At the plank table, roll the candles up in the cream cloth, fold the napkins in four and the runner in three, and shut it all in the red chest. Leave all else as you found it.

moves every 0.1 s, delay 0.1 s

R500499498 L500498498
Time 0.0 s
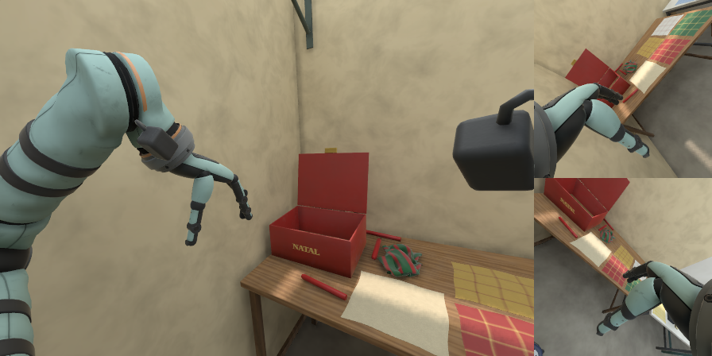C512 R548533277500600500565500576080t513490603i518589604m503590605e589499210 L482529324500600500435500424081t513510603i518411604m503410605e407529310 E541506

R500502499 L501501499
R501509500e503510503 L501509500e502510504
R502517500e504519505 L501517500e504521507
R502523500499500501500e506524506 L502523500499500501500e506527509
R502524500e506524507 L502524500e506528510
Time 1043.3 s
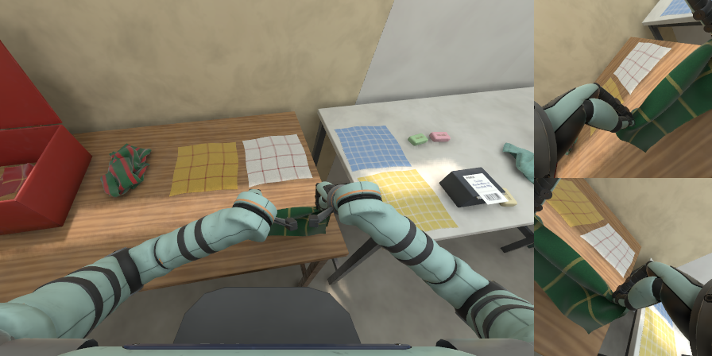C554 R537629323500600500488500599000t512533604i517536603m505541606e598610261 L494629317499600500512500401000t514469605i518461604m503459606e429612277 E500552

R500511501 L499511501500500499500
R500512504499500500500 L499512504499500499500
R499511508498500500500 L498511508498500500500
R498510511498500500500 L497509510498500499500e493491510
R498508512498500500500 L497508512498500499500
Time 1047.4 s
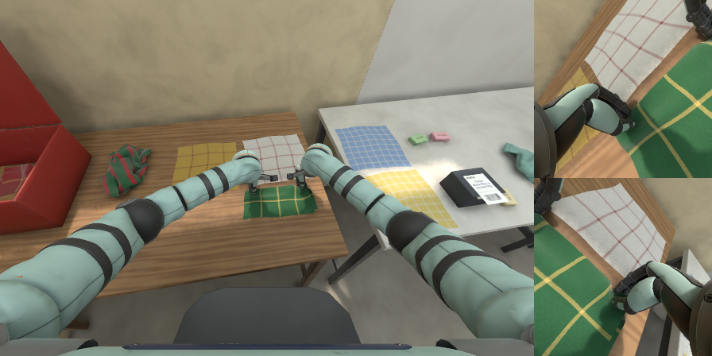C554 R532662364503597476488524596018t513523604i518554606m503554606e573601290 L489662358503597476512476404019t513477605i518446606m503444606e437597296 E500552

R500498502506500501500t500498500i500503500 L500498503506500501500t500502500i500497500
R500498504506500501500 L500498504506500501500
R499498505506500501500 L499498504506500501500i500501500
R499499505506500500500 L499499505505500500500
R499499505505500500500 L499498505505500500500
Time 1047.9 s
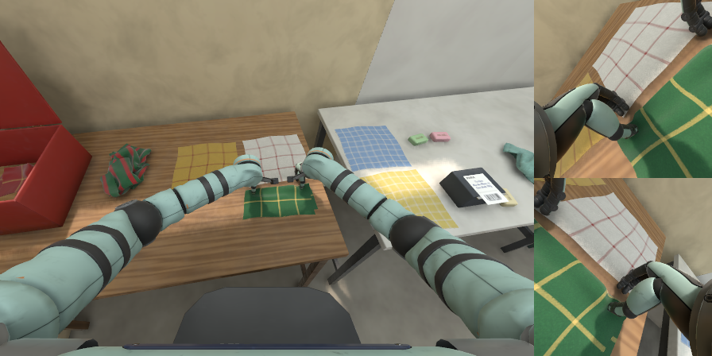C554 R531662367502599487488513598027t513520604i518559606m503559606e574602288 L488662361501599487512487402027t513481604i518441605m503441606e436597295 E500552

R499498505505500501500 L499498505506500501500
R499498505505500501500 L499499505505500501500
L500498502503500500500
R500498500501500500500 L499498500
R500498499501500500500
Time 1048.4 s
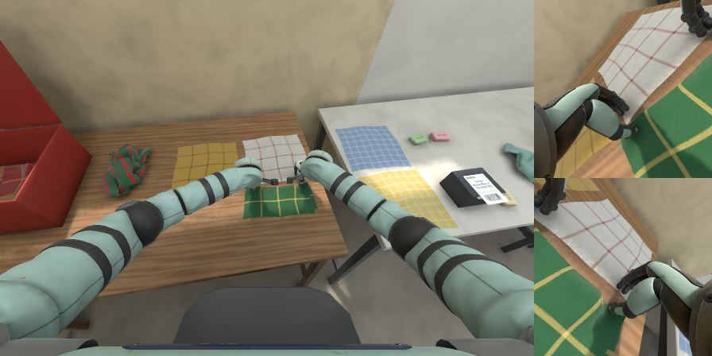C554 R531662369501600494488506599027t513520604i518559606m503559606e574602288 L488662364501600495512495401027t513481604i518441605m503441606e436597295 E500552

hold
hold
hold
R502492498501500500500t500496500i500504500m500504500 L501491498501505500500t500505500i500495500m500495500
R504484498502499501500t500494500i500506500m500506500 L502483497501510500500t500509500i500491500m500492500e486493505
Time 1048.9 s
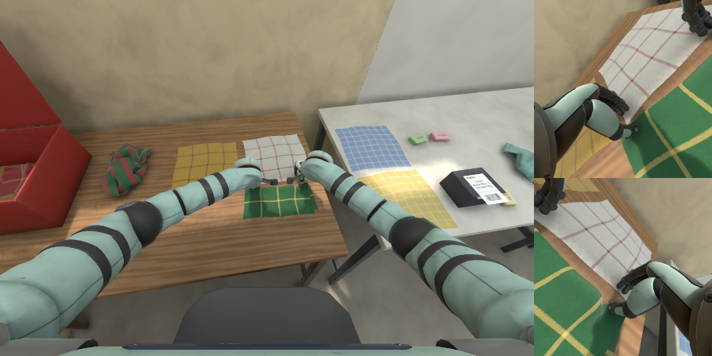C554 R532661369501600496488504599028t513519604i518560606m503560606e575602287 L488661364501600496509496401028t513481604i518440605m503440606e435597295 E500552

R506479496503499501500t500494500m500506500e516497497 L502480496501514500500t500508500i500492500e483490506
R510477493503498500500 L504481495501516500500
R513481489502495501500 L506487495501517500500
R516487485501493501500 L508495494501517500500
R517490484500492500500 L509498494500517499500
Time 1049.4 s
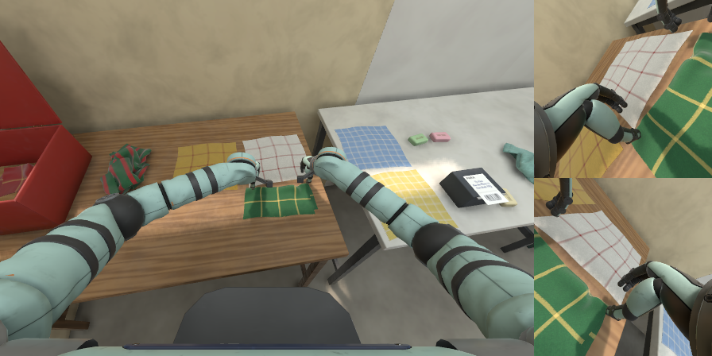C554 R538652365500600500481499598039t513513604i518565606m503565606e587602283 L491654362499600498479498402043t513489604i518433605m503433606e428593297 E500552

R518492483499491500500 L509498494500517499500
R518493482499491500500 L509498493500517500500
R518493482500491500500 L509499493500517500500
R519493482500491500500 L508499493500517499500
R519493482500492500500 L508498494500517499500
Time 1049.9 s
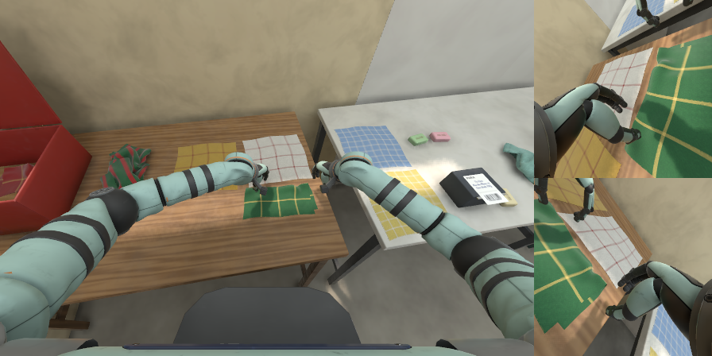C554 R548648356500600500464500593039t513513604i518565606m503566606e602598275 L496654359499600499448498414043t513489604i518433605m503433606e425590299 E500552

R518493482499492500500 L508498494500517499500
R518492482499492500500 L509499493500517499500
R518493482500492500500 L509499493500517500500
R517493483500492500500 L508499493500517500500
R514494486499493500500 L508498493500517499500
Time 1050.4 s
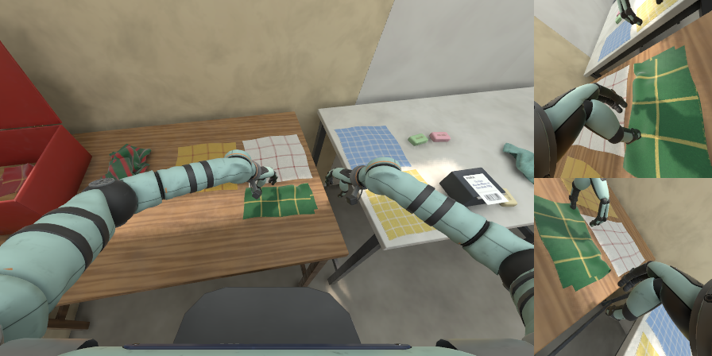C554 R558645346500600501450500587039t513513604i518565606m503566606e614592268 L502655356499600499423499436043t513489604i518433605m503433606e426586302 E500552

R509496490499495500500 L508498494500517499500
R504497495 L509498494500517500500e509493506
L509498493500517500500
L508499493500517499500
L508499493500517499500
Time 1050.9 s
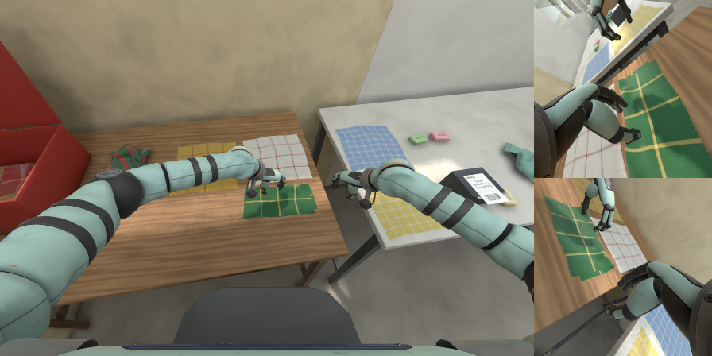C554 R561644344500600500446500584039t513513604i518565606m503566606e616589266 L507654353500600500407500464043t513489604i518433605m503433606e431584304 E500552

L508499493500517500500
L508498493500517500500
L506498494501513500500
L504498496501508500500
L502498497500504499500
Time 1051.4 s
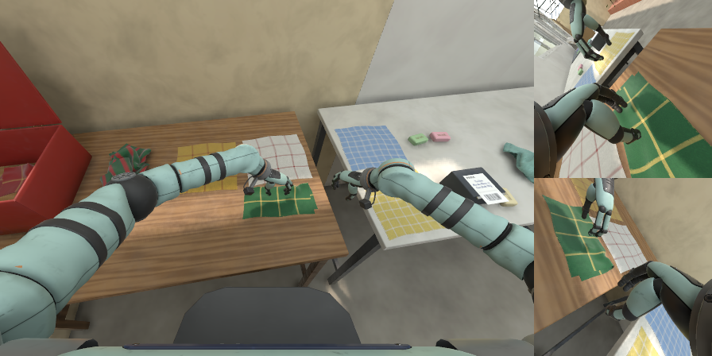C554 R561644344500600500447500585039t513513604i518565606m503566606e616589266 L511654350500600500400500490043t513489604i518433605m503433606e437586304 E500552

hold
L498499499500500500500
hold
L500500499
L502508499
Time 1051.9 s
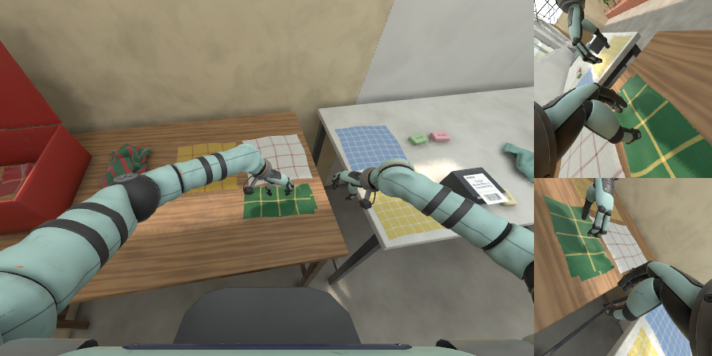C554 R561644344500600500447500585039t513513604i518565606m503566606e617589266 L511655350500600500400500491043t513489604i518433605m503433606e437586303 E500552

L504515500500501500500
L503516500
L501513499
L500508498
L499503498
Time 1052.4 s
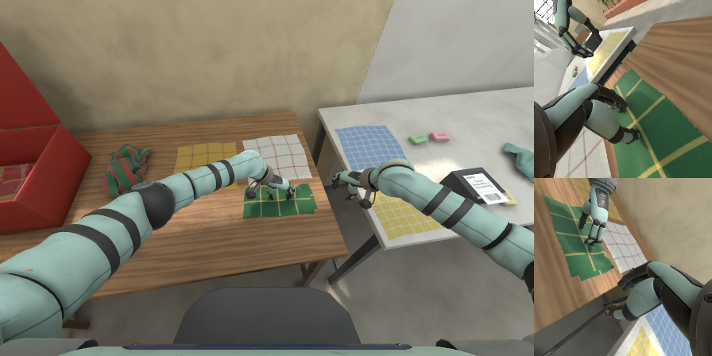C554 R561644344500600500447500585039t513513604i518565606m503566606e616589266 L513663350500600500400500492043t513489604i518433605m503433606e444590301 E500552

hold
L499499499
hold
hold
hold
L499499499
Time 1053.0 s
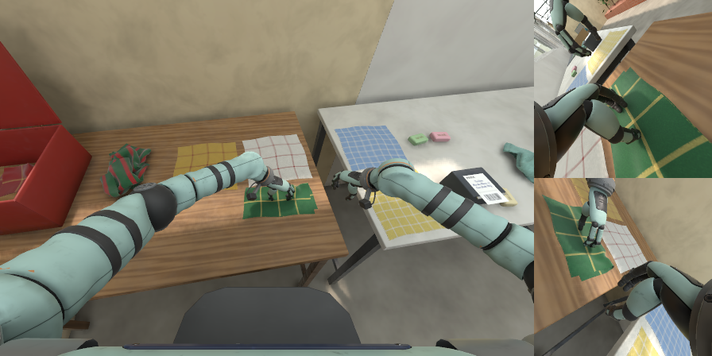C554 R561644344500600500447500585039t513513604i518565606m503566606e616589266 L513663350500600500400500492043t513489604i518433605m503433606e445590301 E500552

L499500499
L499501499
L499501499
L498501498m500499500
hold
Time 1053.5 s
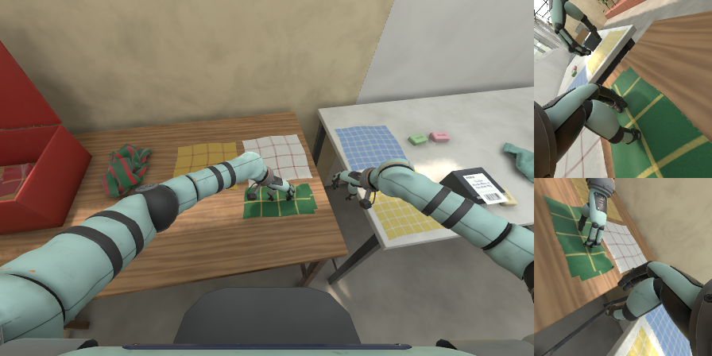C554 R561644344500600500447500585039t513513604i518565606m503566606e616589266 L513664350501600500400501492044t512489604i518433605m503433605e445591301 E500552

hold
L499501499
Lm501499500
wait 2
Lt500495500i500505500m500504500
L500501498
